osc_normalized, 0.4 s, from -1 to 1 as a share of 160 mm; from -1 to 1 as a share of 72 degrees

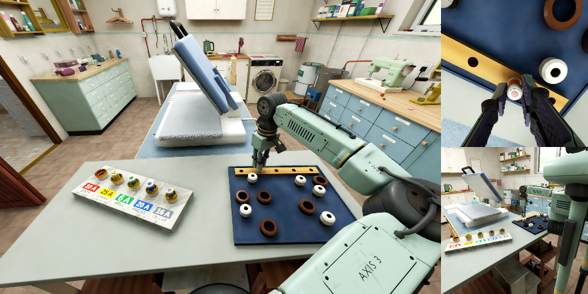R 709 -163 64, 0 0 -100, -48 88 0, 20. Base. Camera 243 -1 502, 80 -1 -60, -1 -100 0

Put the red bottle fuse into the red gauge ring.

[0.000, 0.015, 0.217, 0.000, 0.000, 0.000, 0.71, 0.000, 0.000, 0.000]
